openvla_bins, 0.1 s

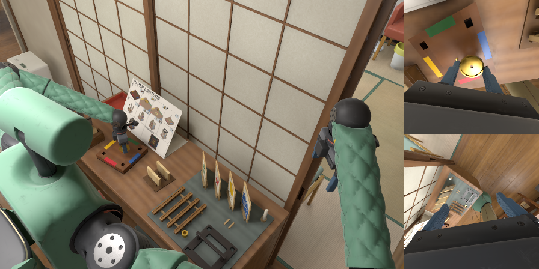R 346 102 915, -4 70 71, 9 71 -70, 110. L -417 66 1712, -4 69 72, 36 68 -64, 53. Camera 1392, 4 -70 -71

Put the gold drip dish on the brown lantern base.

128 128 128 128 128 128 255 140 136 116 126 134 133 96
